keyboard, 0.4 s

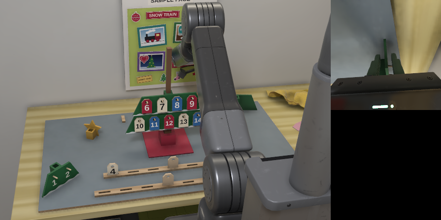R 203 785 1339, 37 93 1, -2 0 100, 26. Base. Camera 838, 1 53 85, 100 -1 0

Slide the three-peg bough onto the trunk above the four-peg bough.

> d1 x26
